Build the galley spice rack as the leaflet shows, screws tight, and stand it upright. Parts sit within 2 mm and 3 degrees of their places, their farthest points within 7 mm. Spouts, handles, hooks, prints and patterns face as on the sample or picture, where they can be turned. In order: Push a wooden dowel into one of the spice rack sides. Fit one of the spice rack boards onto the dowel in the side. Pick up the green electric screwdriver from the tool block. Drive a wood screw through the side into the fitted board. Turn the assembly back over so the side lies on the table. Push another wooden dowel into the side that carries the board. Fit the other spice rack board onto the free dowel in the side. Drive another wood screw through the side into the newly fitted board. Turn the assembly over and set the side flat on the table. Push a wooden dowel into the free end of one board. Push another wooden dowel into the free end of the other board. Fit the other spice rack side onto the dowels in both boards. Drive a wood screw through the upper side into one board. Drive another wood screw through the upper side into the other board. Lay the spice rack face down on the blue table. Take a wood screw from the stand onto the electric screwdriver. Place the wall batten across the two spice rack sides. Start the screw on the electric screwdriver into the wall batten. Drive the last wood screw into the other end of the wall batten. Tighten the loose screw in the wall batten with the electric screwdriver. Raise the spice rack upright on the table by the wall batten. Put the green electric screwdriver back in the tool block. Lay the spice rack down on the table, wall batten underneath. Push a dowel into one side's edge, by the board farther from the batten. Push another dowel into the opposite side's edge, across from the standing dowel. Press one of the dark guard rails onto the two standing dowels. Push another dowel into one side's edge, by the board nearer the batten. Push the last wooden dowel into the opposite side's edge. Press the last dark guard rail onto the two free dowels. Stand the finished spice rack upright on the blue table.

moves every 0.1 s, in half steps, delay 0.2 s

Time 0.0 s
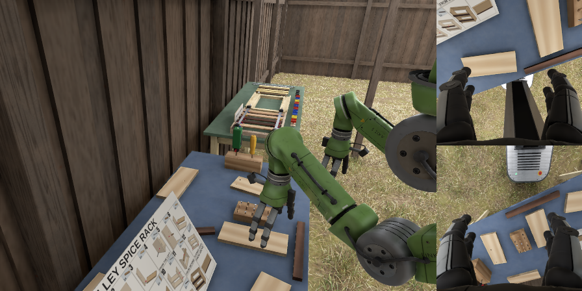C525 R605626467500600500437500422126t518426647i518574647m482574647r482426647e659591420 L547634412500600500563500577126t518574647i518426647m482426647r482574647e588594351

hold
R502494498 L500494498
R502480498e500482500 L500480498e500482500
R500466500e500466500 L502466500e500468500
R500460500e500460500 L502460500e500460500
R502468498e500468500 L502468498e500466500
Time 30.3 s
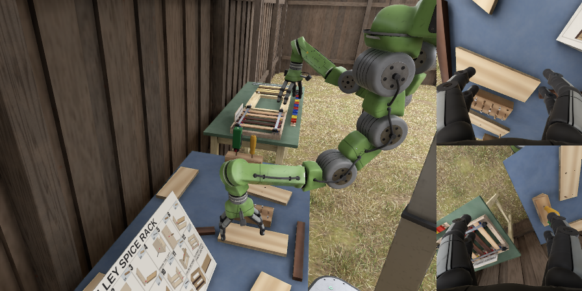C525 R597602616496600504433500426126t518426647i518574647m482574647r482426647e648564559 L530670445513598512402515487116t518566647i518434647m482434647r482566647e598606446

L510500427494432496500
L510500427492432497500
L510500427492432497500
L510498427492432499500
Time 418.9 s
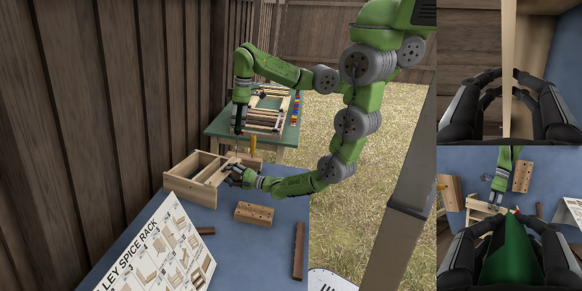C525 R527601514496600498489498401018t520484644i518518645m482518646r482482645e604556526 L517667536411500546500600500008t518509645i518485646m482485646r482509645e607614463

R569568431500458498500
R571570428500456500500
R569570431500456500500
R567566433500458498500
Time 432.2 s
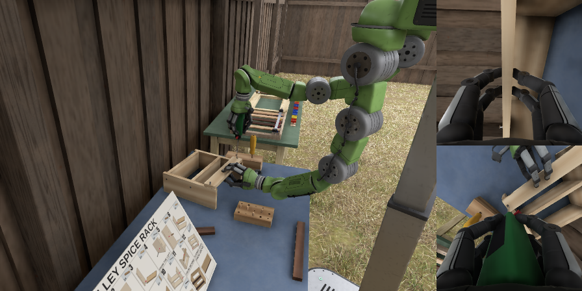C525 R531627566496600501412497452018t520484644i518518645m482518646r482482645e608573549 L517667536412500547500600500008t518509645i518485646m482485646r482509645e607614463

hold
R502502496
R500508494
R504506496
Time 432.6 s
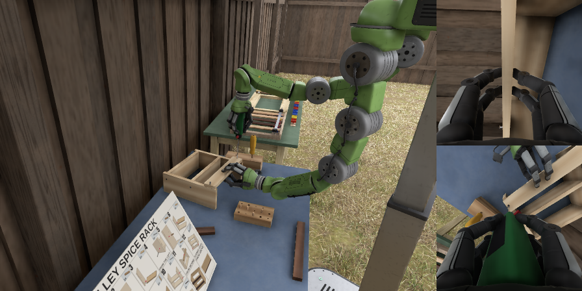C525 R531626566497600501412498452018t520484644i518518645m482518646r482482645e608573549 L517667536412500547500600500008t518509645i518485646m482485646r482509645e607614462

R508504497
R508504501
R506504506
R505504508
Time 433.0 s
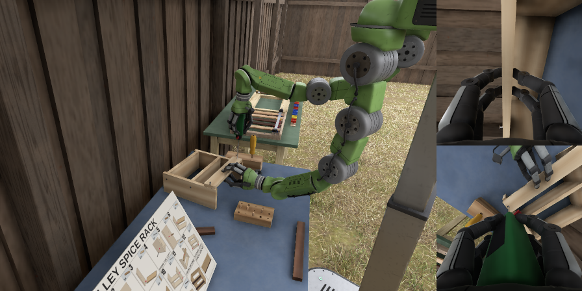C525 R532627565496600502412497452018t520484644i518518645m482518645r482482645e609574548 L517667536412500547500600500008t518509645i518485646m482485646r482509645e607614463

R503504508
R501504508
R496504506
R494504504
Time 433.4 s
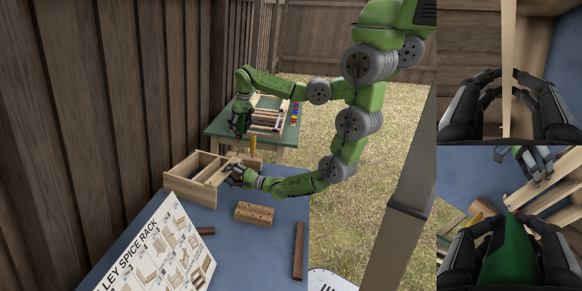C525 R532627566496600501412497452018t520484644i518518645m482518646r482482645e609574549 L517667536412500547500600500008t518509645i518485646m482485646r482509645e607614463

R496504502
R498504498
R498504494
R500504494
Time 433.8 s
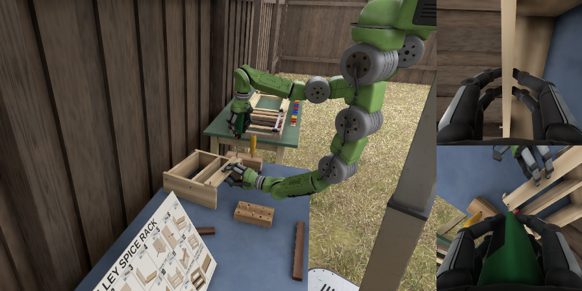C525 R531627567496600501412497452018t520484644i518518645m482518646r482482645e608572549 L517667536412500547500600500008t518509645i518485646m482485646r482509645e607614463

R502504496
R506504500
R508504501
R508506501
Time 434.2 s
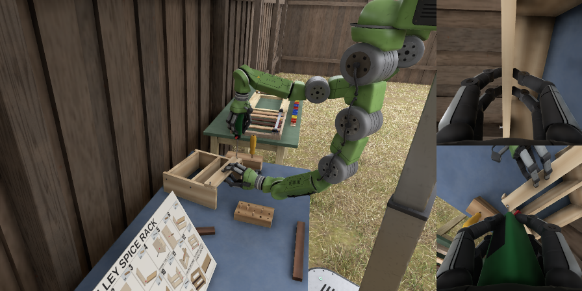C525 R530627566496600502412498452018t520484644i518518645m482518646r482482645e607572549 L517667536412500547500600500008t518509645i518485646m482485646r482509645e607614463

R506510502
R504514502
R504516502500500498500
hold
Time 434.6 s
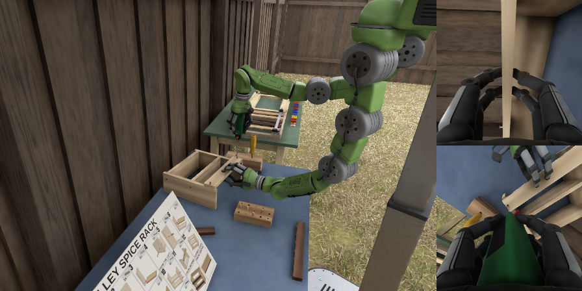C525 R531627566496600502412497452018t520484644i518518645m482518645r482482645e608573549 L517667536412500547500600500008t518509645i518485646m482485646r482509645e607614463

R506518502
R506520502
R506522502
hold
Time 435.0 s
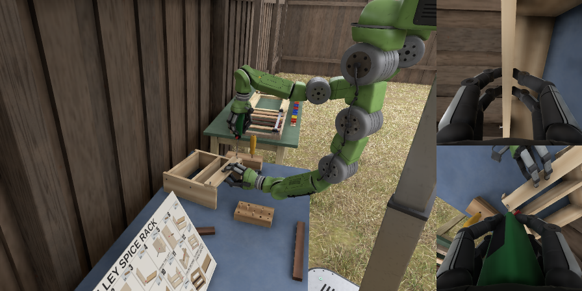C525 R531627566495600501413497452018t520484644i518518645m482518645r482482645e608573549 L517667536412500547500600500008t518509645i518485646m482485646r482509645e606613463

R506524502
R506526502
hold
R508528501
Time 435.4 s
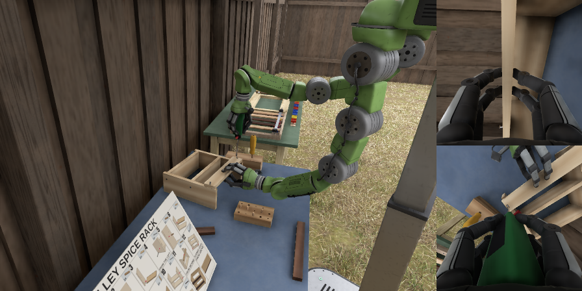C525 R531627566495600501413497452018t520484644i518518645m482518645r482482645e608573549 L517667536412500547500600500008t518509645i518485646m482485646r482509645e606613463

R508530501
hold
hold
R506518502
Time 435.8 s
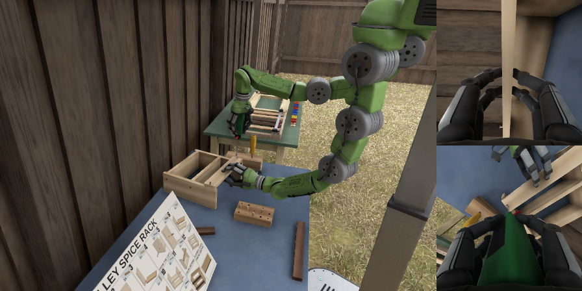C525 R531627566495600502413496452018t520484644i518518645m482518645r482482645e608573549 L517667536412500547500600500008t518509645i518485646m482485646r482509645e606613463

R504508502
R504500502
R504492502
hold
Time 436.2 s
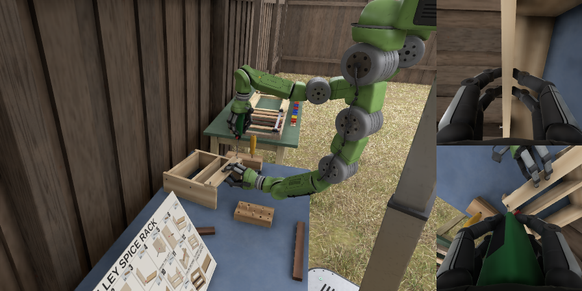C525 R531627566496600501412497452018t520484644i518518645m482518645r482482645e608573549 L517667536412500547500600500008t518509645i518485646m482485646r482509645e607614463

hold
R506502502
R508506503
R506506506
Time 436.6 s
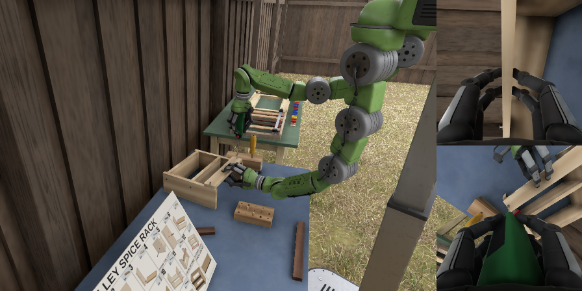C525 R531627566497600501412498452018t520484644i518518645m482518646r482482645e608573549 L517667536412500547500600500008t518509645i518485646m482485646r482509645e607614462

R500504506
R496504506
R492504505
R494504500
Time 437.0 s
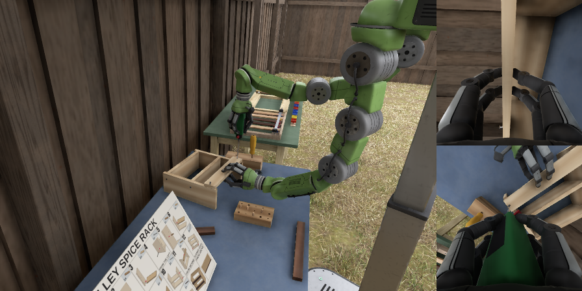C525 R532627567496600501412497452018t520484644i518518645m482518646r482482645e609574549 L517667536412500547500600500008t518509645i518485646m482485646r482509645e607614463

R496504496
R497504492
R499504492
R503504492
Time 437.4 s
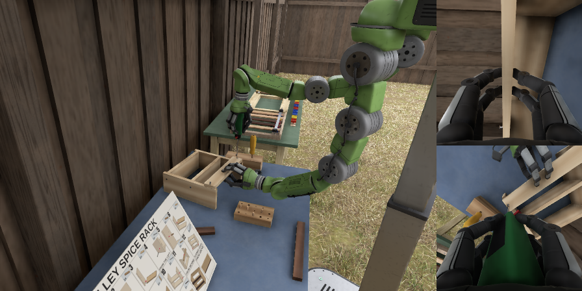C525 R530627567497600501412498452018t520484644i518518645m482518646r482482645e607572549 L517667536412500547500600500008t518509645i518485646m482485646r482509645e607614463

R505504492
R508504493
R510504497
R510504499
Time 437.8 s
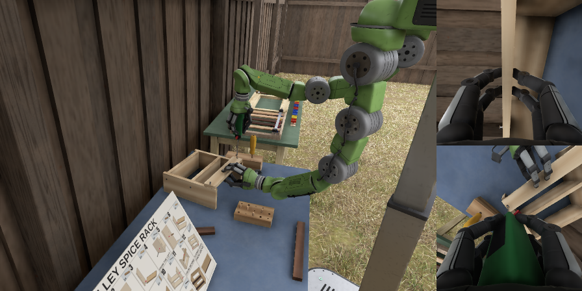C525 R531627565497600502412498452018t520484644i518518645m482518646r482482645e607573549 L517667536412500547500600500008t518509645i518485646m482485646r482509645e607614463

R508504503
R502504506
R498504504
R496506502
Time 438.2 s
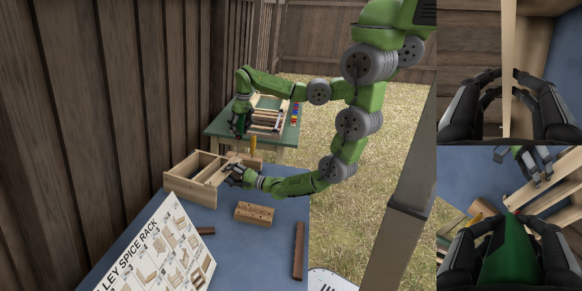C525 R532627566496600502412498452018t520484644i518518645m482518646r482482645e609574548 L517667536412500547500600500008t518509645i518485646m482485646r482509645e607614463

R500510502
R502514500
R504516500
hold
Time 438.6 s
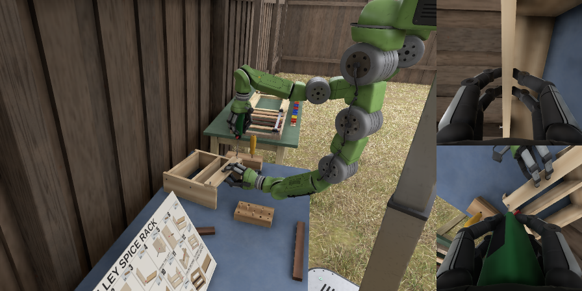C525 R531627566496600502412498452018t520484644i518518645m482518645r482482645e608573549 L517667536412500547500600500008t518509645i518485646m482485646r482509645e607614463

R506518500
R506520502
R506522502
hold
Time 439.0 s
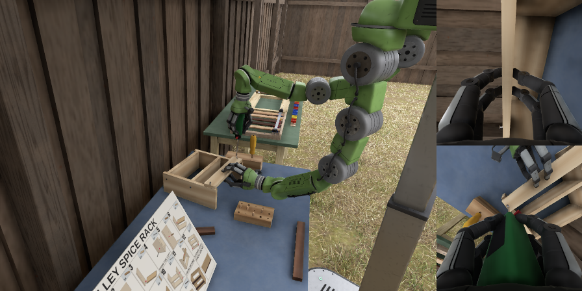C525 R531627566495600501412497452018t520484644i518518645m482518645r482482645e608573549 L517667536412500547500600500008t518509645i518485646m482485646r482509645e606613463

R506524502
R506526502
hold
R506528502
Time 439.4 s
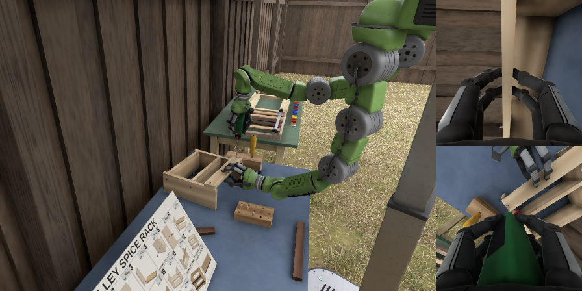C525 R531627566495600501413496452018t520484644i518518645m482518645r482482645e608573549 L517667536412500547500600500008t518509645i518485646m482485646r482509645e606613463

R506530502
hold
hold
R506520502
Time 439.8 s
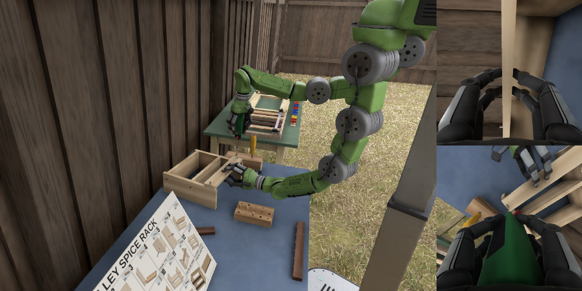C525 R531627566495600501413496452018t520484644i518518645m482518645r482482645e608573549 L517667536412500547500600500008t518509645i518485646m482485646r482509645e606613463

R506508502
R504500502
R502492500
R502492500
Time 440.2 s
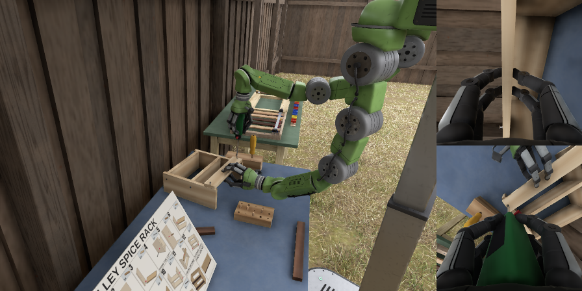C525 R531627566496600501412497452018t520484644i518518645m482518645r482482645e608573549 L517667536412500547500600500008t518508645i518485646m482485646r482509645e607614463

hold
R496502502
R492508505
R494506502
